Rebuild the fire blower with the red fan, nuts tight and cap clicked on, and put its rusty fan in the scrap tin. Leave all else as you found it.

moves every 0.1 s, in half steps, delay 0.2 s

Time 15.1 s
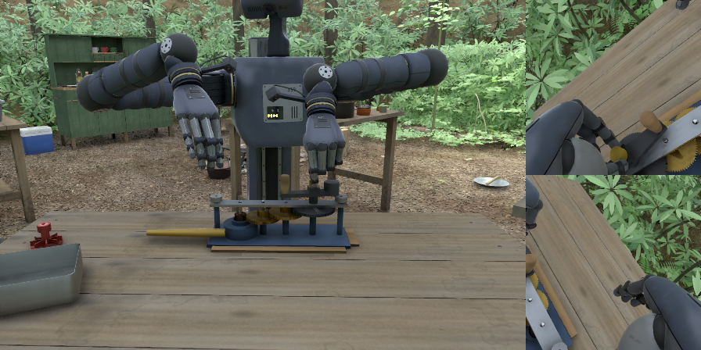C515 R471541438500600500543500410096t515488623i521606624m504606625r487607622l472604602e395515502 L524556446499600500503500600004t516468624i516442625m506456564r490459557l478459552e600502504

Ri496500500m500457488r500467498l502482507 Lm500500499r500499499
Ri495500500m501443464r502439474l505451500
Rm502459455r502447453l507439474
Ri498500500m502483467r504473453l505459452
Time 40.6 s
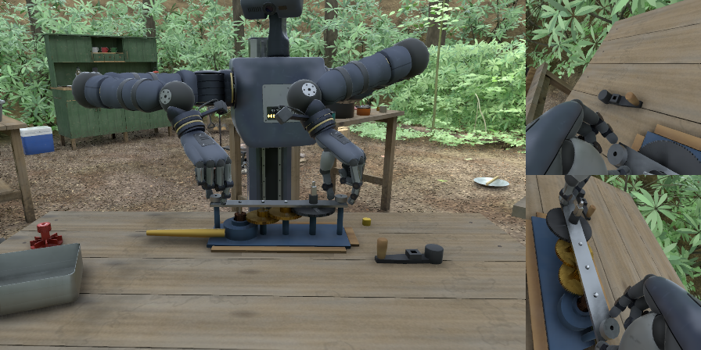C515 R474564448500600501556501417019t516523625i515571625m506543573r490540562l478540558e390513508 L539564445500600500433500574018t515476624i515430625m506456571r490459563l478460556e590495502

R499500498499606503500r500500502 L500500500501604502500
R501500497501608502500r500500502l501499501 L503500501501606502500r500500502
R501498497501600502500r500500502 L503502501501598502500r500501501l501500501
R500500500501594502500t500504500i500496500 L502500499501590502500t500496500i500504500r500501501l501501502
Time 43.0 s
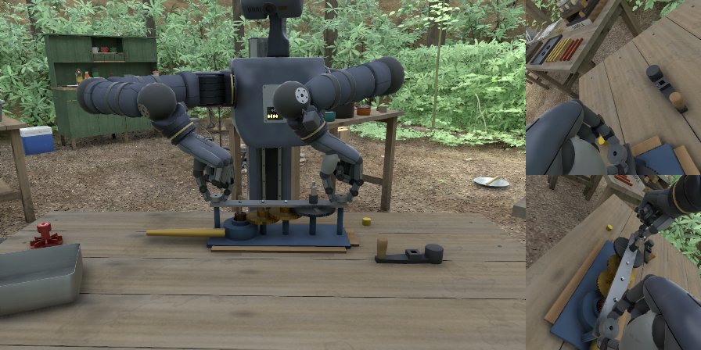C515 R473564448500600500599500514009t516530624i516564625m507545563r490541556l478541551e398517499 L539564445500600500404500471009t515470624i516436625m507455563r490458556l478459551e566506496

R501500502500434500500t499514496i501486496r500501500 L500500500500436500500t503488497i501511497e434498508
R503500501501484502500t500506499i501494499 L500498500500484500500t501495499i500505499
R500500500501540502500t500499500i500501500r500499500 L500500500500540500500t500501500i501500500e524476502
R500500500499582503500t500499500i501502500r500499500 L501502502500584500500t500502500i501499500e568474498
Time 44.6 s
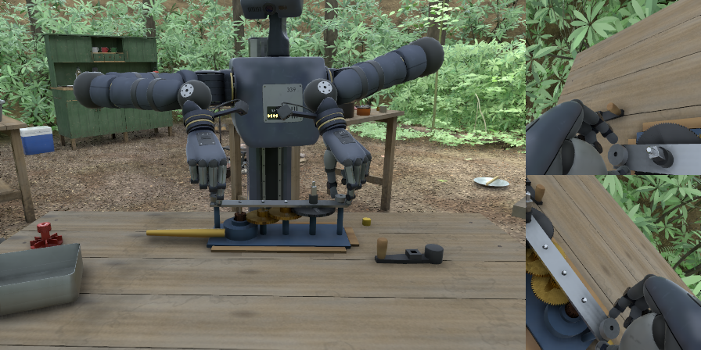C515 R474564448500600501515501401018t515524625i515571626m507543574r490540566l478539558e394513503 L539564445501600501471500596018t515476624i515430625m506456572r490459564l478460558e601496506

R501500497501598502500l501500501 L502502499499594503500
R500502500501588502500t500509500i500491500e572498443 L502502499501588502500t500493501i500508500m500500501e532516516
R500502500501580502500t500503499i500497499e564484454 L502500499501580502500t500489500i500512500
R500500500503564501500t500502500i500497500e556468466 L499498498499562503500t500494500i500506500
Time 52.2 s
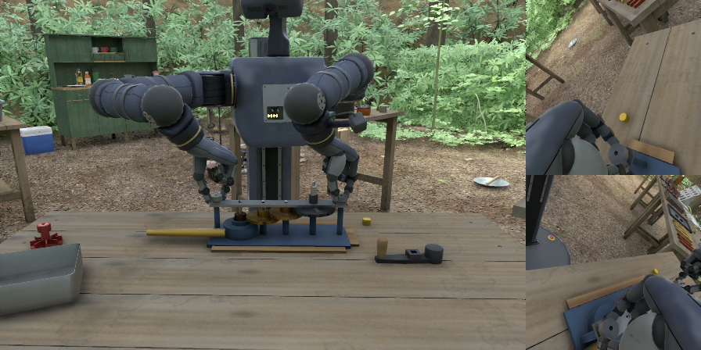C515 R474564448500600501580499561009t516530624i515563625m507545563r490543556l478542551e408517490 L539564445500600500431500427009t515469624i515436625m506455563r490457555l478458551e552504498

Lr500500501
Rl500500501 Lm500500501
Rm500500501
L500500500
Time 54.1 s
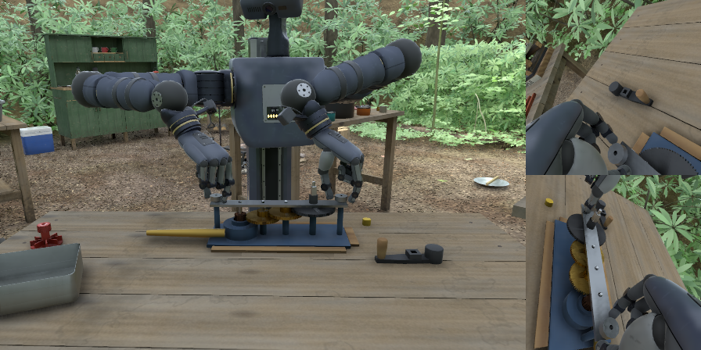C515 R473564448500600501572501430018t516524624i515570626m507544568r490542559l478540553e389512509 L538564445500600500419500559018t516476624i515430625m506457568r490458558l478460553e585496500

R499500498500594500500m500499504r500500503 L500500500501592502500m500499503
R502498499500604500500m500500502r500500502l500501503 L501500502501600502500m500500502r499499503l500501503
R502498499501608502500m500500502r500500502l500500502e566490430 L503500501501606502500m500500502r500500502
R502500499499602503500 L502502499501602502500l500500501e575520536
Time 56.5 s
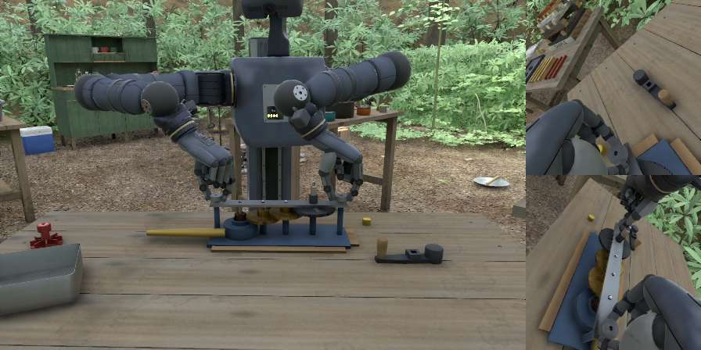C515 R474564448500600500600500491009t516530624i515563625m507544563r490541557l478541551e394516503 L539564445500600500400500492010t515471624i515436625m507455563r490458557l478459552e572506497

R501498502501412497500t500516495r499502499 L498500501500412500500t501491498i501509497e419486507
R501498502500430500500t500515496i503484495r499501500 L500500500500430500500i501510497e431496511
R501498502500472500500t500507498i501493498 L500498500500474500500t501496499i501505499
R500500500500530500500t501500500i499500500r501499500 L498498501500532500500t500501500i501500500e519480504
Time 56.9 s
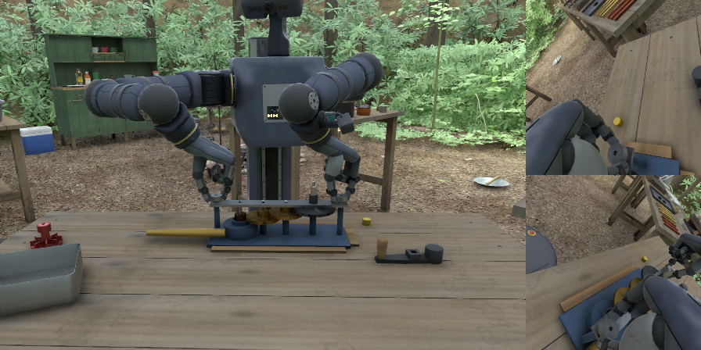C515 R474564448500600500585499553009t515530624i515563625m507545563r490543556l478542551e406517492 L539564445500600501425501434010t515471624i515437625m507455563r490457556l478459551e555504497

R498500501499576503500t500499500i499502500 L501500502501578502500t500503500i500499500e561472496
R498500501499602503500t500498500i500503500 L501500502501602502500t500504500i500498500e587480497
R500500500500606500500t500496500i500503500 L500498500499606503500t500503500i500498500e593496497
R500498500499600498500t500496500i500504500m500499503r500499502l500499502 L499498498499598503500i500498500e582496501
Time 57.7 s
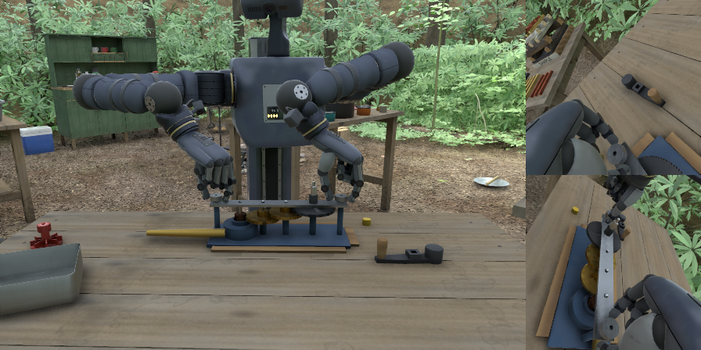C515 R473564448500600500584500446018t515524624i515571626m507543569r490541560l478540554e390514508 L538564445500600500409500541017t515475624i515432625m507456564r490458556l478459552e580497499

R501500497500588500500r500500502l500500502 L502502499500584500500m500500506r500501506l500500503
R501500497500590500500m500500502r500500502l500500502 L502502499500588500500t500501501m500500504l500500502
R502498499500598500500r500500502 L500500500501598502500r499499503l500501502
R502500499501608502500 L500500500501606502500m500500502r500500502l501501502
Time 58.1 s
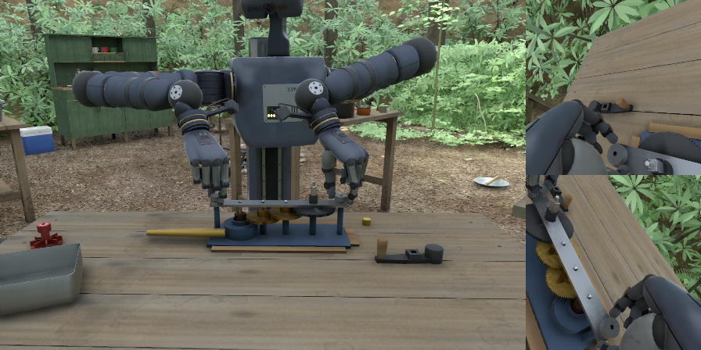C515 R473564448500600501537501407018t515524624i515571626m507543573r490540565l478539558e391512506 L538564445500600500450500587018t515476624i515430625m507457572r490460563l478461556e595495504

R501500497499606503500 L503500501501604502500r500500502
R501500497499598503500 L503500501501596502500l500500501
R500500500501592502500t500506500i500492500 L502500499501588502500t500492500i500506500l500499501
R498500501503584501500t500507500i501491500e570482452 L499500498500582500500t500488500i500511500
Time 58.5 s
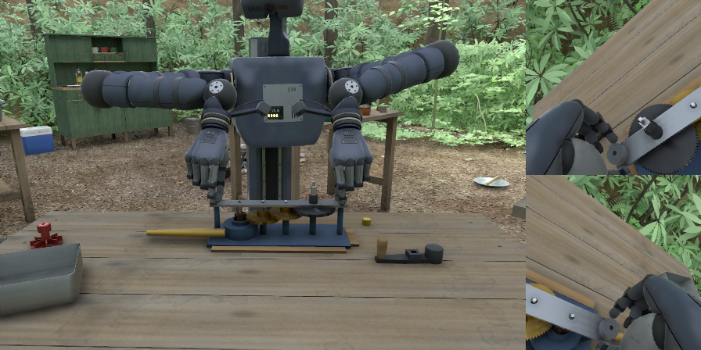C515 R474564448501600500464500407018t515524624i515571626m506543574r490541566l478539559e404512493 L538564446500600501523499597018t515477625i515430625m507457574r490460566l479462559e611498511

R498502501503570501500t499500500i500497499e559466465 L499500498499568503500t500494500i500511500e517524506
R500498500501540502500t500499500i500496499 L501498497499538503500t500497499i500501499
Rt501507499i501491498m500500499r500500499 Lt500490496i501506497m500500499r500500499l500500499
Rt501514497i502484496m500500497r500500497l501500497 L500500500500502500500t500483494i502512495m500500497r500500497l500500497
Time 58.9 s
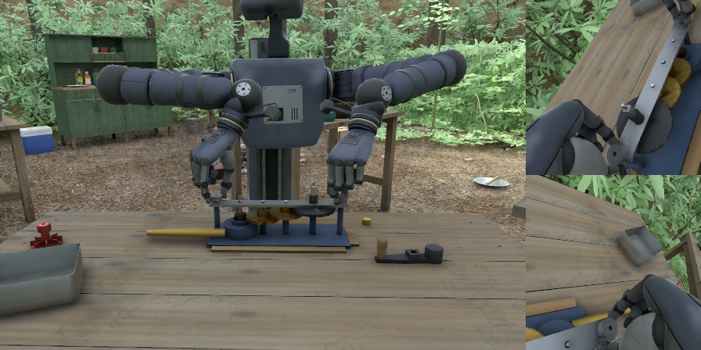C515 R474563448500600500425500434013t515527624i515566625m506543574r490541566l478539559e415508486 L539564445500600500564500577011t516472625i515436626m507457574r490460566l479461559e616502514

Rt502517495i503481494m500500497 Lt500486496i501510497l501500497
Rt501516495m500500497r500500497 Lt501485496i502511497m500500497r500500497
R501500502500492500500t501516495i503482494m500500497r500500497l500500498e493488505 L500498500500490500500t501482495i502514496m500500497r500500497l501499498
R501500502500464500500m500500497r500500497l500500498e477474517 L500498500500462500500m500500497r500500497l500500498
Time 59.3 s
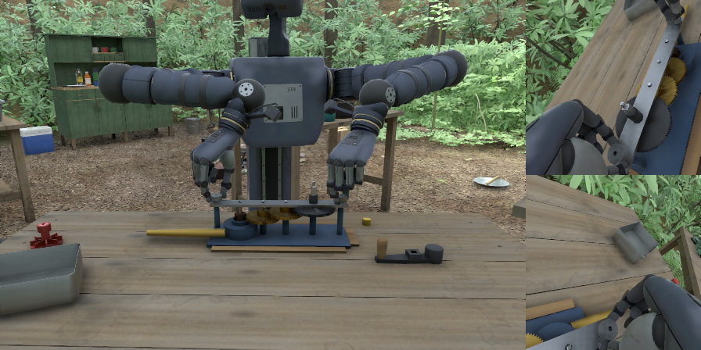C515 R474564448500600500424500435009t516530624i515563625m506543571r490540563l479539556e416508486 L539564445500600500565500576009t515470624i515436625m507457571r490460563l479461556e616503514

R501500502500434500500m500500497r500500497l500501498 L498500501502436499500m500500497r500500497l500500498e483474494
R501502502502414499500 L498500501501416497500m500500497r500500497l500500498e470486483
R501502502502406499500m500500497r500501497l500501498 L499500498499404498500t501485495i502513496m500500497l500499498
R501500502499398498500 L499500498500396500500t503483495i503515495m500500497r500499498l500499498
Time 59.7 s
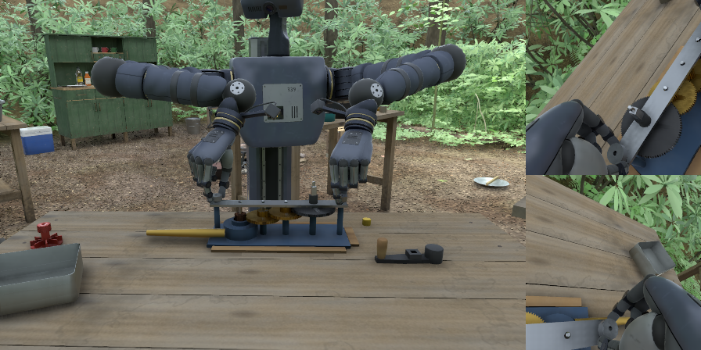C515 R474564448500600500457500410008t516530624i515563625m507543567r490540559l479540554e407505492 L538564446500600501529499596009t514470624i515436625m507457567r490460559l479460554e612499512

R499502503499390498500 L500498500500390500500
R499502503499394498500m500501498r499501498l500501498 L500498500499396498500m500499498r499499498l500499499
R499500503500406500500 L500498500499406498500t503482494r499499499
R501502502502414499500 L500500500501414497500
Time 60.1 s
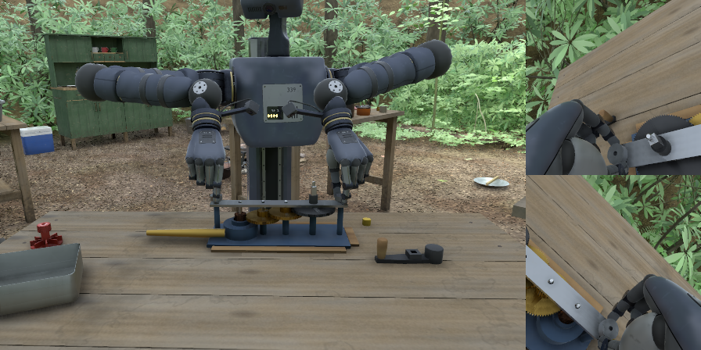C515 R474564448500600500531500405008t515530624i515564625m507544564r490541557l478541552e393509505 L539564445499600500455500589009t514470624i516437625m507456564r490459557l478459552e598497504

R501502502501418497500e490500514 L500500500502418499500
R498500501501420497500 L500498500502420499500t503483495r500498499
R498500501499420498500 L500498500502420499500
R500502500500418500500e515526477 L500498500502416499500
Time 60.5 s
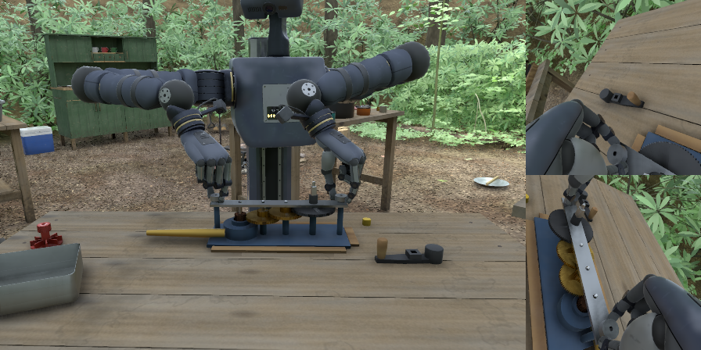C515 R474564448500600500580501440009t515530624i515564625m507544563r490542556l478542551e390510508 L539564445500600500412500548009t514470624i516437625m507456563r490458556l478459551e583499499

R500500500500414500500 L498498501502412499500t504482494e440544488
R498502501502406499500e538528454 L501500502502406499500e433532491
R498502501500396500500 L501502504502396499500e416502498
R499500503500400500500 L501500502502402499500e412484505
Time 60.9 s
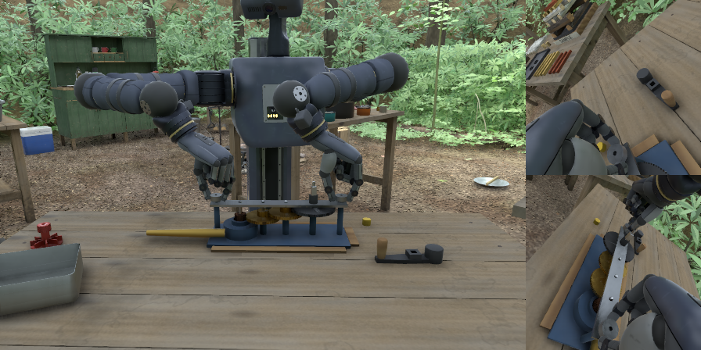C515 R474564448500600500600500498009t515530624i515563625m507544563r490542556l478542551e395515502 L539564445500600500401500486009t514470624i516436625m507456563r490457556l478458551e570506496

R500500500500418500500 L500498500500420500500e424490507
R500500500500444500500t501511497i502486496r500501500 L500498500500442500500t503487497i501511497e442500511
R500500500500496500500t501504499i501495499 L501498502501496502500t501496499i500504499
R498500501501550502500t500499500i500501500r500499500 L501500502501550502500t500501500i500499500e536472499
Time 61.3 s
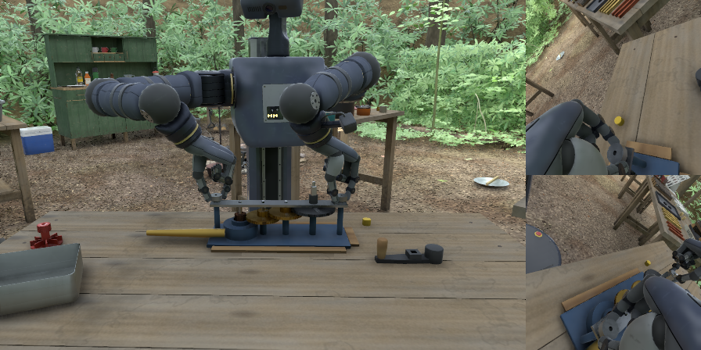C515 R474564448501600500584499555009t515530624i515563625m507544563r490542556l478542551e406517492 L539564445501600500426501433009t515470624i516436625m507456563r490457556l478458551e554504497

R499500503499588503500t500498500i500503500r500499500 L501500502501588502500t500502500i501498500e571476495
R500500500498606501500t500497500i500503500 L498500501501604502500t499503500i500497500e588492496
R500500500498604501500t500496500i500503500 L498498501500602500500t499503500i500497500e587502499
R500498500499594498500t500496500i500504499m500499505r500499502l500499504 L500498500498594501500i500498500
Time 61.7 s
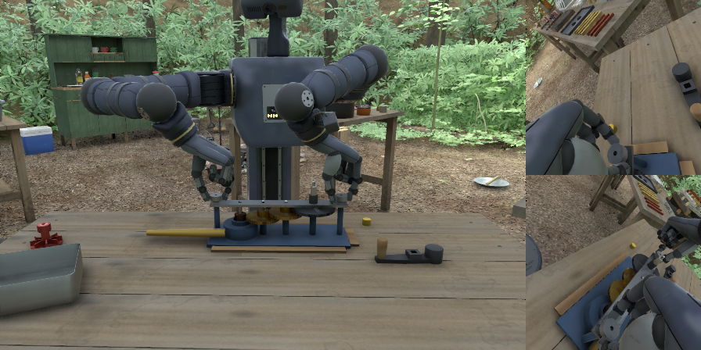C515 R473564448499600501600501505013t515527624i515567626m507544563r490541556l478542551e396516500 L539564445500600501402500480014t515473624i516433625m507456563r490457556l478458551e566499497

R502498499499588498500m500499507r500499506l500499503 L500500500498588501500t500503500i500499500m500501503r500502502l500501502
R503498501499584498500i500502500m500499507r500499505l501498505 L500500500500582500500i499499500m500500506r500503504l501503503
R503498501500582500500m500500506l500500503 L500500500500580500500i499499500m499500506r500502507l501502505e568490515
R501500502500584500500r500501504l500500503 L500500500500582500500m499500506
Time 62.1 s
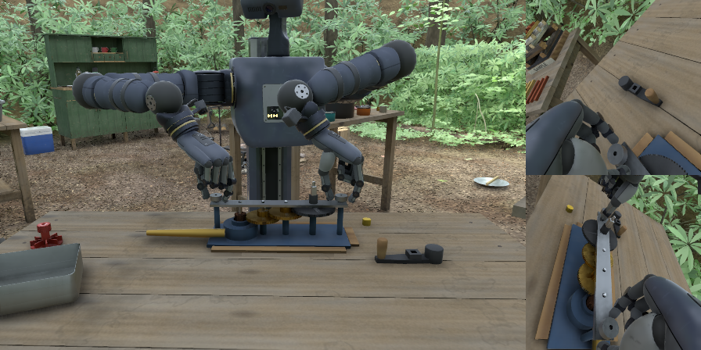C515 R473564448500600501582501443018t515524624i515571625m507543570r490540561l478540555e390513508 L538564445500600500411500545017t515476624i516431625m507456566r490459558l478460553e581496499

R502500499500588500500i500499500l500500502 L500500500501586502500i500499500m500500505r500501503l500500502
R501498497498592501500r500500502 L501500502501592502500m500501503r500500502l500500502
R501498497499602503500r500500502l501500501 L503500501501600502500m500500502r500500502
R502500499501608502500m499500501l501500501 L502500499500606500500r500500502l500500502
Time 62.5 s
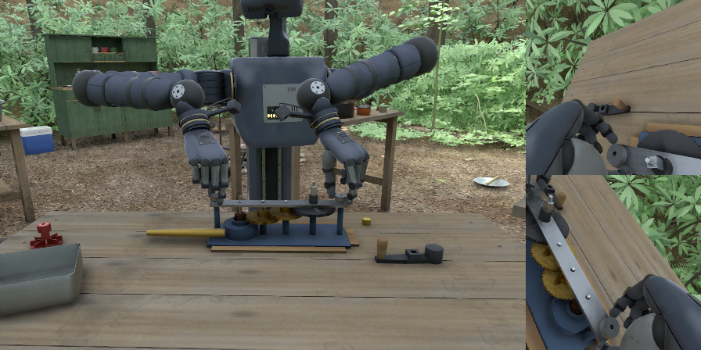C515 R473564448500600501532501405019t515523624i515571625m507543573r490541564l478540558e392512505 L538564445500600501455500589018t515477624i515430625m506457573r490460564l478461557e597495504

R502500499500604500500r500500501 L502500499500602500500r500500502
R500500500501596502500l500499501e572494436 L502502499501594502500t500499500m500500501l500500501
R500500500501590502500t500508500i500491500 L500500500501586502500t500491500i500508500
R500502500501582502500t500511500i500488500e570474454 L500500500501580502500t500488500i500511500l501500501
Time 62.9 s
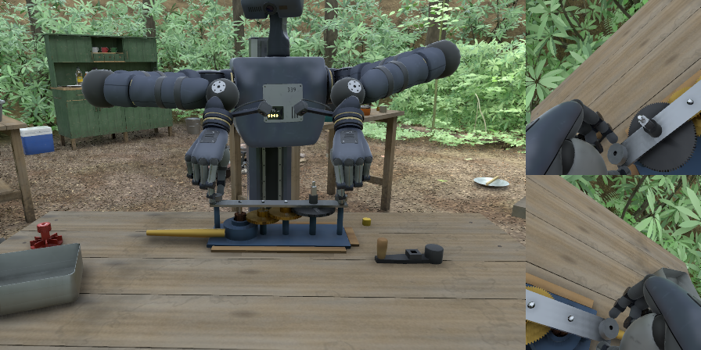C515 R474564448501600500459500409018t515523624i515571625m506543574r490541566l479540559e405511492 L538564446501600501528499596018t515477624i515430625m506457574r490460566l478461559e612498512

R500502500t500508500i500492500e543456477 L501502497499544503500t500495500i500506500
R500498500501484502500t501502499i501495498m500501499e495464508 L501500497499484503500t500496498i501504498m500500499r500500499l501500500
R498500501502436499500t503508497i502490496m500500497r500500497l501500498 L502500499502436499500t499489496i501509497m500500497r500500497l500500498e481482490
R497500503502412499500t502505498i501493497 L498500501502410499500t499483494i502514495l501500497
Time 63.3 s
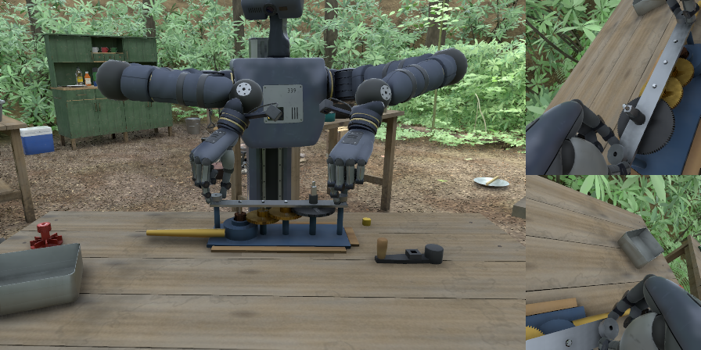C515 R474564448500600500435500424011t514529625i515566626m506543574r490541566l478539559e413505488 L539564445500600500553500585011t517472625i515435626m506457574r490460566l479461560e615500513

R499498503500402500500t500506498i501493498m500500497r500500497l501501497 L498500501500400500500t501485495m500500497r500500497
R503498501500394500500t499507498i501492498m500500497r500500497 L500498500499394498500t503484495i502515495m500500497r500500497l501500497
R503498501499392498500t499509498i502489497m500500497l501500498 L502498499499392498500m500500497r500500497
R500498500499400498500t500510497i502488496m500500497r500500497l500500498 L500498500499398498500m500500497r500500497l500500498
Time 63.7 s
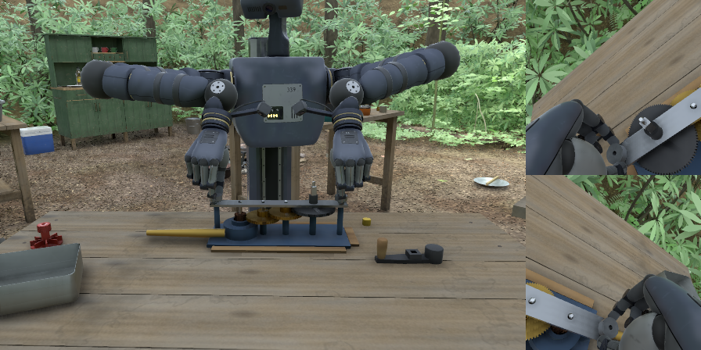C515 R474564448499600501498501400009t516530624i515565625m506544570r490541562l479540556e398507499 L538564446499600501486499599008t513470624i516436625m506457570r490460562l479461556e605497508

R501498502499408498500t500512497i502486496m500500497l500500498 L500498500501408497500t504483495m500500497r500500497l500500498
R501498502501414497500t500512496i502485495m500500497r500501497l500500498 L500498500501414497500
R500498500501418497500m500500497l500501498 L501498502501418497500m500500497r500499498l500499498
R500498500499418498500m500500497r500501498l500501498e503502497 L501498502500418500500
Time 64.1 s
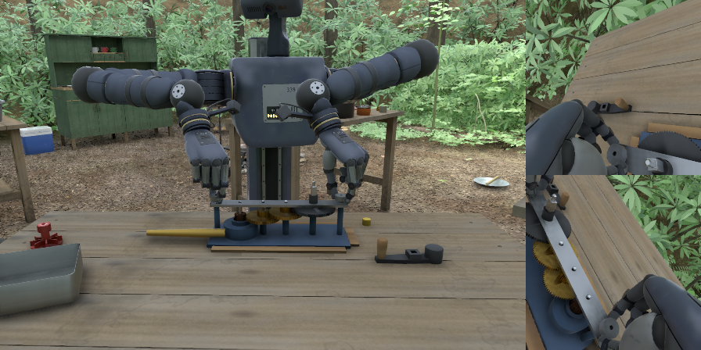C515 R474564448499600501563501422008t515531623i515564625m506544566r490541559l479540554e390510508 L538564445500600500426500567009t514470624i515436625m507456566r490460559l479461553e589497501

R500498500499416498500t501514496i503483495m500501498r500501498 L500498500500418500500t504486496i502512497m500499498r500499498
R501498502499414498500l500501499e520528473 L500498500500416500500t503491498i501507498m500499498l500499499e436538484
R501498502499412498500t500510498i501488497m500501499r499501499l500501499 L500498500502412499500t503493499i501505499r499499499
R501500502500402500500t500505499i500493498r499501499 L501502502502402499500r499498499l500499499e425520494
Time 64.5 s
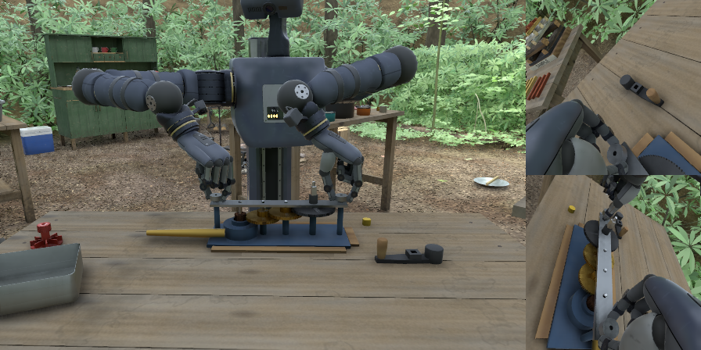C515 R473564448500600500596501472009t515531624i516564625m506544563r490542557l478541552e392513505 L538564445500600500401500513009t514470624i515436625m507456564r491459557l479460552e575503497

R501498502500394500500 L501502504501396497500l500499500e413496503
R501498502500408500500m500500501 L501500502499410498500t502492498i501507498e419486507
R500500500500426500500 L502498499500428500500t502490497i501509497e431492509
R500498500500448500500 L502498499498448501500t501491498i500508498e450500508
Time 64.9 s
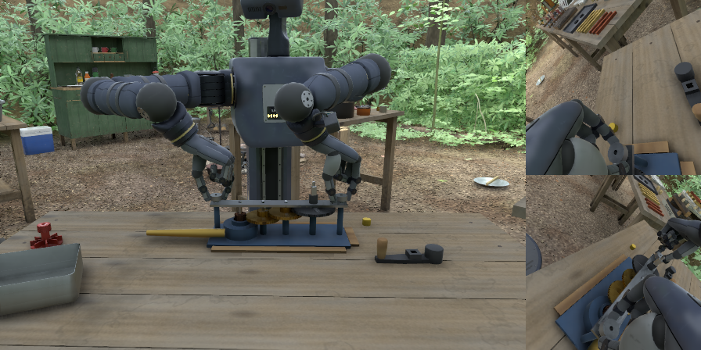C515 R474564448500600500591500540010t515530624i515564625m506545563r490543556l478542551e403516494 L538564446501600501416501445010t515470624i516436625m507455563r490457556l478458551e559504497

R501498502500474500500r500500501 L500496500498474501500t501492498i500506499
Rl500500501 Lt502493498
Lm500500501
hold
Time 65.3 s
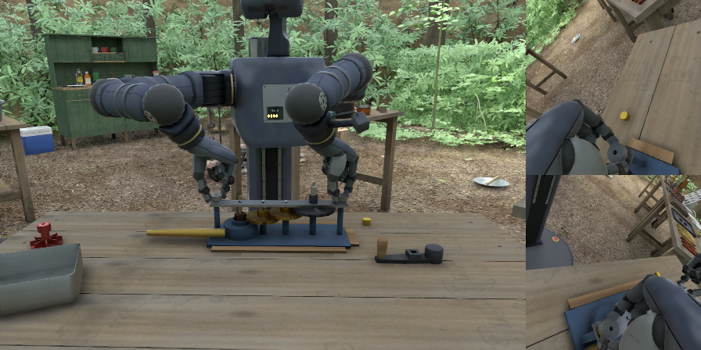C515 R474564448500600500579499561010t515529624i515564625m506545563r490543557l478542551e408517491 L538564445500600500431500427009t515469624i515435625m507455563r490457556l478458551e552504498

hold
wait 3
R500500500500532500500t500504499i501496499 L503498501500532500500t501496499i501504499e523480500
R500500500501566502500t500501500i500499500 L503498501500566500500t500499500i500501500e551468498
R499498503500592500500t500499500i500501500 L501498502500592500500t500501500i500498500e574474498
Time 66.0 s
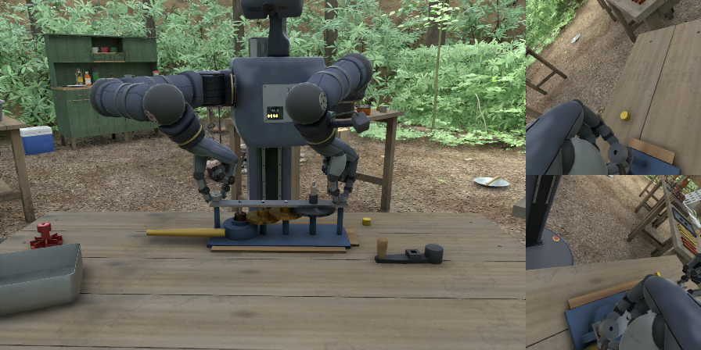C515 R474564448500600500581500559010t515529624i515564625m506545563r490543557l478542552e406517492 L538564445500600500430500429010t515470624i515435625m507456563r490457556l478458551e554503498

R501500502500604500500t501497500i500502500 L501498502501604502500t499502500i500497500e588490496
R500500500500604500500t501496500i500503500 L500498500501604502500t499503500i500496500e590498500
R502498499498596501500 L500498500498596501500t499503500i500496500
R503498501497590499500i500502500 L500500500498588501500m500501503r500501502l500501501
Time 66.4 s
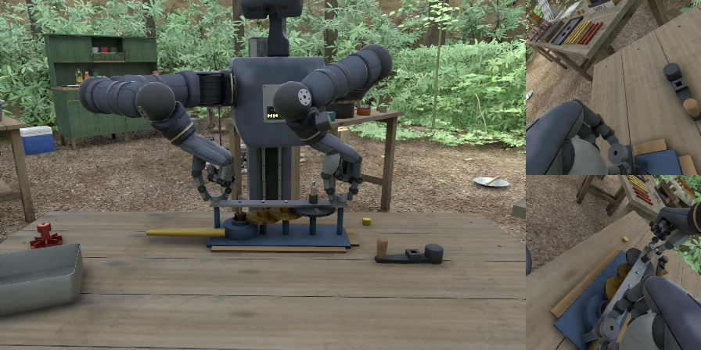C515 R473564448499600501600501495014t515527624i515567625m506545563r490543557l478542552e394514503 L539564446500600501401500490014t516473624i515433625m507455564r490457556l478458551e571499498

R501500502499584498500t500498500m500499505r500498503l501498503 L500500500500584500500t500502500i500499500m500501506r500501504l500502504e567484513
R500500500502582499500m500498507r500498504l500499503 L500500500500582500500m500500506r500501503l500501503
R502500499501584502500i500501500m500499507r500497504l501498505 L500502500500582500500t500501500m500500506r500501506l501502503
R502500499500590500500m500500502r500498503l501499504 L501500502500586500500m500500505l501502503
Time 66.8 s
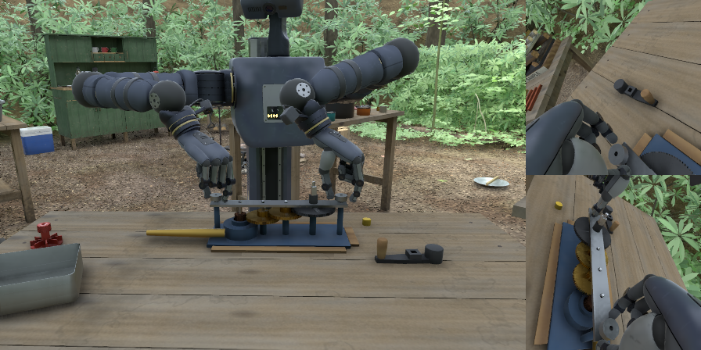C515 R473564448500600500577500436017t515524624i515569625m506544566r490541559l478540553e389512509 L538563445500600500415500553018t515476624i515429625m507457568r490458559l478460554e585496500

R500500500500594500500m500500502r500499503l501499504 L501500502501592502500m499500502r500501505l501501503
R500500500500602500500m500500502l500500502 L502500499501602502500m499500502r500500502
R501500497498608501500r500500502 L502500499501606502500r500500502l500500501
R501498497499604503500m500500502r500501502 L502500499501600502500m500500501r500500501l500500501
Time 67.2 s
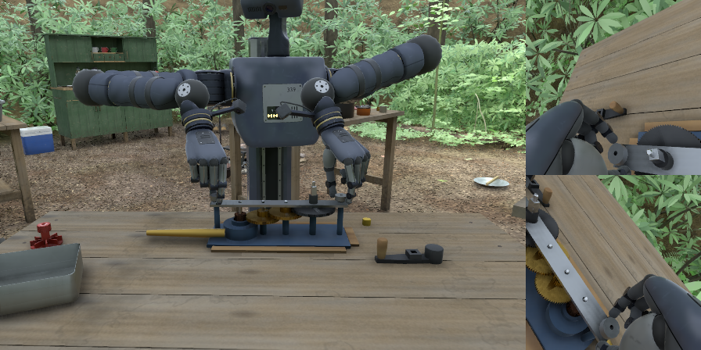C515 R473564448500600501521501402018t515524624i515571625m506543571r490539563l479539559e395511502 L538563446500600501465500594018t515476624i515429626m506457573r490460565l479462558e602495507

R501498497501596502500t500501500i500498500m500501502r500501502l501500501 L502500499501594502500t500498500i500502500l500499502
R500500500503588501500t500509500i500490500e575494444 L500500500499586503500t500490500i501511500
R501502502503580501500t500511500i501488500e568476455 L500500500499578503500t500497499i500504499
R500500500501538502500t500501500i500497499e535460480 L502500499500538500500t500497500i500503500
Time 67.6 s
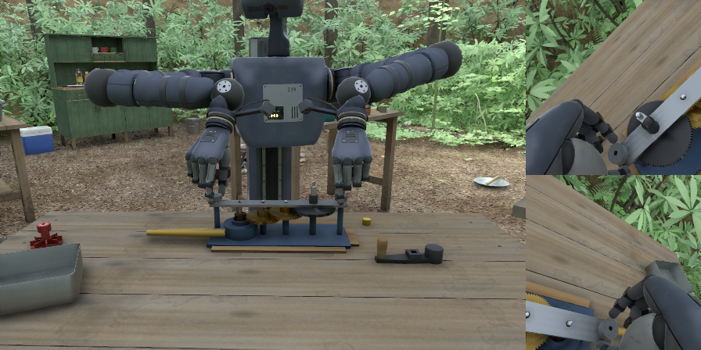C515 R474563448501600500450500413017t515524624i515569626m506543574r490540566l479539560e409511490 L539563446501600501537499593017t515475624i515430626m506457574r490460566l478461559e614499513

R500500500501478502500t501505498i501493497m500500499r500500499l500500499 L501500497500478500500t499495499i500506499l501500499
R497500503500434500500t502511496i502487495m500500497r500500497l500500497e451488535 L498502501502432499500t500488497i501512497m500500497r500500497l501500497e479486489
R495500504502412499500t501515495i502485495l501500497 L496500501500410500500t501490498
R499500503502400499500t499514496m500500497r500500497 L498500501500400500500t503489497i502513496m500500497r500500497l501500497
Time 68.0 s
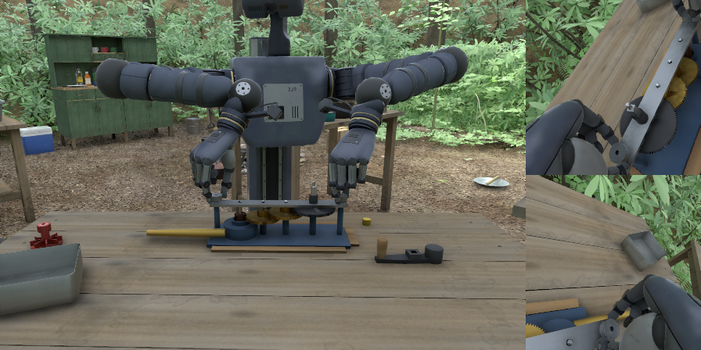C515 R474564447500600500441500419010t516529624i516565625m506544574r490540565l479539559e409506490 L539564445500600500546500589010t514471624i515435626m506457574r490460566l479461559e614499513

R498500501500392500500t498514496i502484495m500500497r500500497l501501497 L498500501500392500500t504487496i502514496m500500497r500500497
R496498501499390498500m500500497 L496498501499390498500t504485496i502515496m500500497r500500497l500500498
R496498501499398498500m500500497r500500497l500500498 L496498501499398498500t505483495i503516495m500500497r500500497l500500498
R496500501499408498500m500500497r500501497l500500498 L497498499501408497500m500500497r500500497l500500498
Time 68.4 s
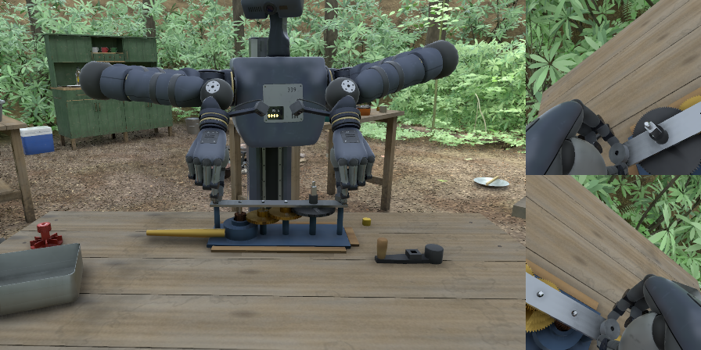C515 R474564448499600501511501401009t517530624i515564625m506544570r490540561l479540555e394509503 L539564445499600500474499597009t513470624i515436625m506456570r490460562l479461556e601496506

R498500501499414498500 L497500499501412497500m500500497l500499498
R497498499499416498500m500500497r500501498l500501498 L497500499499416498500m500500497r500499498l500499498
R497498497499416498500e501506497 L497498499500418500500
R497500497499416498500 L497498499502416499500t506483495m500499498r500499498l500499498
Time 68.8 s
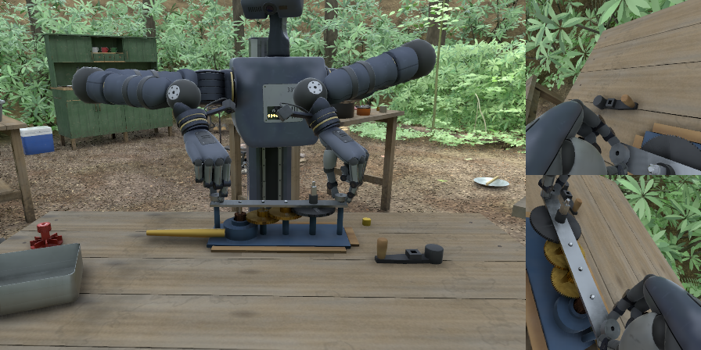C515 R474564448499600501570501428008t516531624i515564625m507544566r490541558l479540553e390511508 L539564446500600500420500560009t513471624i516437625m506456566r490460559l479460553e585498500

R499498496499414498500m500501498r500501499l500501499e521528471 L497498497502412499500e434546484
R499498496501408497500 L497500497502408499500
R499500496502398499500 L499502498502398499500t507483495m500499499r499498499e419512496
R499500498499396498500t499514496r499501499 L500500500501396497500e410484506
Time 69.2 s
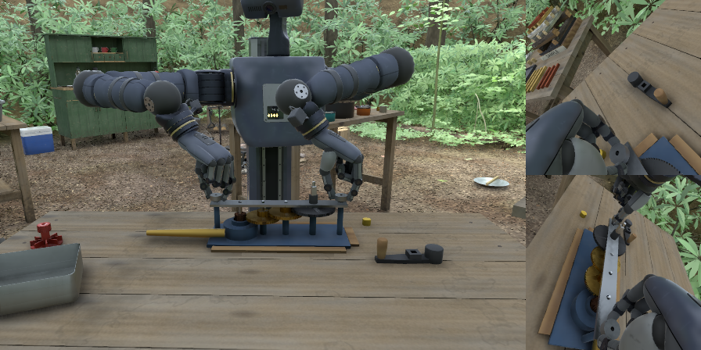C515 R474564448499600500598501482009t516531624i515564625m507545563r490541557l478541552e394515503 L539564446500600500400500502010t513470624i516436626m506455564r490459557l478459551e572506497

R501498497499410498500 L499500498499410498500e418486510
R501498497502428499500t499512497i502486496 L501500497500428500500t506485495i501514495e429496510
R503498497502476499500t500506498i501494498 L503498497501476502500t502493498i500507498
R503500497500534500500t501500500i500501500r501500500 L503498497501534502500t499500500i501500500e520478501
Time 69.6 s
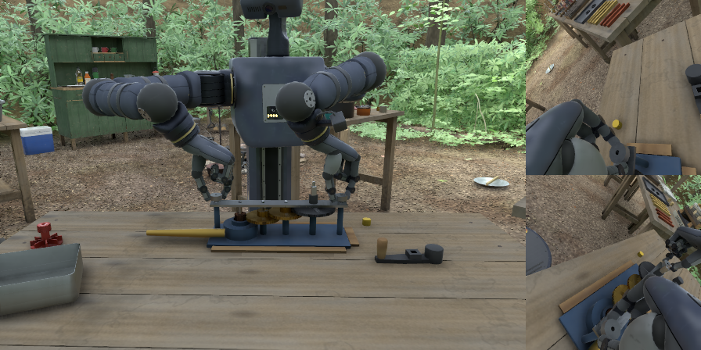C515 R473564448500600500588500548009t516530624i515564625m507545563r490542556l478542551e406517492 L538564446501600500421501439010t514470624i516437625m506454563r490457556l478459551e555503497

R502500499498578501500t500499500i500502500 L502500499501578502500t499502500i501499500e561474498
R500500500498602501500t500498500i500503500 L502500499501602502500t500503500i501498500e584484496
R500498500500604500500t500497500i500503500 L500500500501606502500t500504500i500496500e591498498
R500498500499598498500i500502500 L497496499498598501500t501504500i500495500m500501504r500501502l501501502e583494505
